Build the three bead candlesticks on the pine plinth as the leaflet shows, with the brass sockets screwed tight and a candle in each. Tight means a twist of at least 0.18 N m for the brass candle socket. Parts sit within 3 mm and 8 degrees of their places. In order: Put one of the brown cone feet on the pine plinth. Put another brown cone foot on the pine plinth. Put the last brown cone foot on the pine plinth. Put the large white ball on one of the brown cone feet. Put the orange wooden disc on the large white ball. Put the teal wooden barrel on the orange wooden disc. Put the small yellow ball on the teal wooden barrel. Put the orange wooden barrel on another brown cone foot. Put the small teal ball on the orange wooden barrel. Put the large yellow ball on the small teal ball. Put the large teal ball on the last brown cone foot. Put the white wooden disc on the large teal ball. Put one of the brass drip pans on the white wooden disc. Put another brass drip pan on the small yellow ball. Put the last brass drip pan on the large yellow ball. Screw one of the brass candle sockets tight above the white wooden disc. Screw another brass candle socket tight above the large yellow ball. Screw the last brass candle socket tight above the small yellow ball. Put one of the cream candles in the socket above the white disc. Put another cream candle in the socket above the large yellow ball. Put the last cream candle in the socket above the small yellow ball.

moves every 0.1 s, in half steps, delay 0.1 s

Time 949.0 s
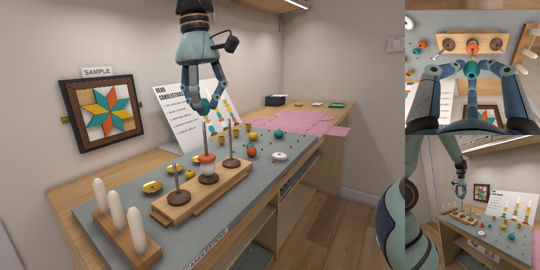C518 R498517363500600500404500471028t500476646i518510646m481510646e561406329

hold
R498510500
R496522501
R498526500
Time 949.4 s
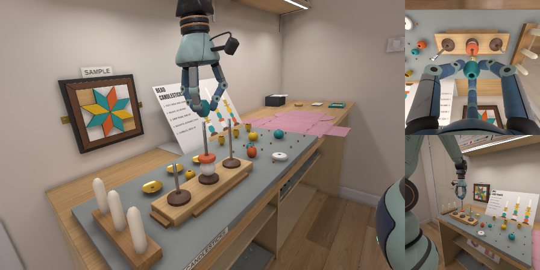C518 R497518363500600500404500471028t500476646i518510646m481510646e561407329

R498528500
R500536500i493498497
R500548500
R500562500
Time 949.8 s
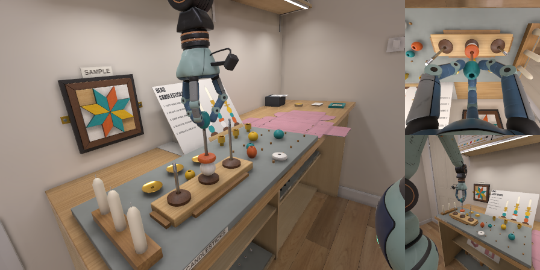C518 R497526363500600499404500471028t500476646i518511646m481510646e557409331

R500570500t500504499i495498498m505497498
R500562500t500501499i498499499m502499499
R500548500t500499500i501500500m499500500
R500528500t500497500i503501500m497502500
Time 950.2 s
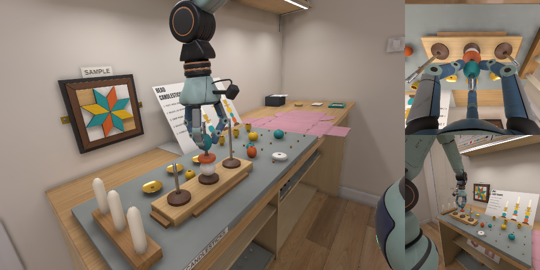C518 R497540363500600499404500471030t500475646i519511646m481511647e550413335

Rt500495500i504503500m496503500
Rt500493500i507504500m493504500
Rt500497500m495503500
Ri504502500
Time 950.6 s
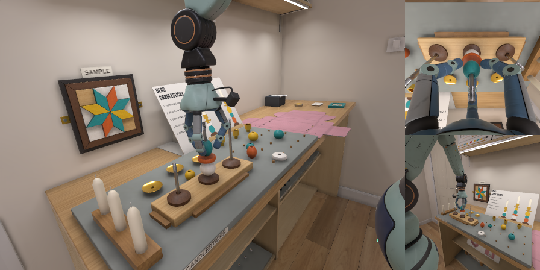C518 R497542363500600499404499471041t500469647i524514646m476514647e548415336

R500492500
R500472500
R498448502502508500500t500501500i498499500m502499500
R491426508502526500500t500505499i494496498m507496498
